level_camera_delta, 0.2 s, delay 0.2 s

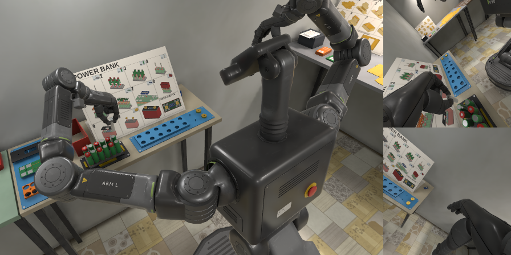R 262 421 878, 0 100 0, -56 0 83, 96, tips 15 -12 123, 21 106 124, 4 106 125, -13 107 122, -28 104 102. L -302 601 698, 1 100 0, -83 1 -56, 0, tips 15 -37 125, 16 -58 126, 6 -45 62, -10 -43 56, -22 -42 50. Base. Camera 761, -1 67 74, 100 2 0

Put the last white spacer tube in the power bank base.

R500500501500500500500 L486509490499500500501t501487496i502513496m500500500r500500500l500500500
